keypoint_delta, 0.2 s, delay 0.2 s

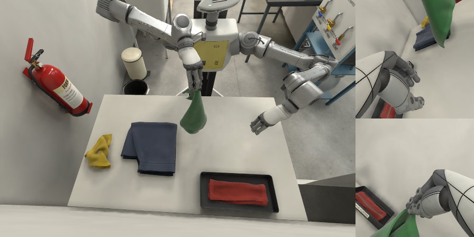R 55 516 430, 11 87 -48, 18 -49 -85, 0, tips 18 46 135, 26 52 135, 9 55 137, -11 51 132. L 354 727 352, -10 99 -4, 90 11 42, 32, tips 15 -27 134, 25 -75 135, 7 -75 135, -12 -75 131. Base. Camera 919, -4 87 49, 100 4 0

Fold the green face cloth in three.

R536498473485517545483525542t504532485i494483492m497488494r500500500 L500500500496500498504501502t500500500i500499500m500499500 B500500500
